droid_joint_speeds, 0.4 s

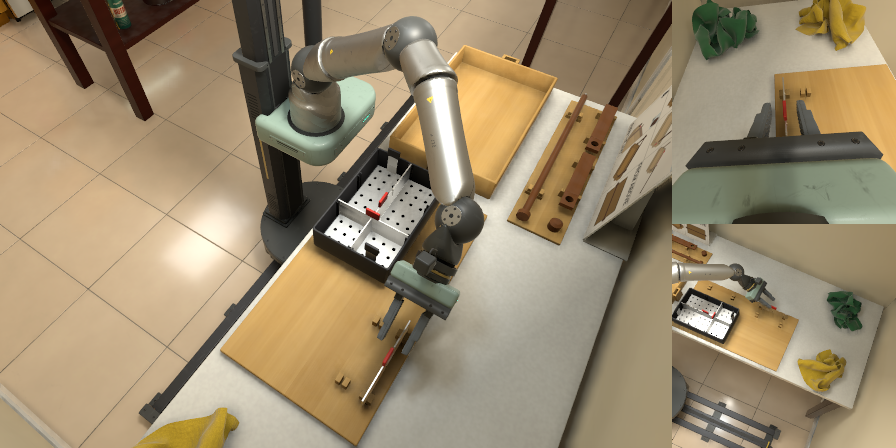R joints 11 49 -40 69 -24 39 -107, 573 -523 110, 0 -81 -59, -100 0 0, 35. Torso joints 420. Base. Camera 642 -803 851, -31 47 -83, 83 55 0

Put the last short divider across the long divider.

[0.02, 0.03, 0.01, -0.01, 0.00, -0.01, 0.01, 0.72, 0.000, 0.000, 0.000, 0.000]
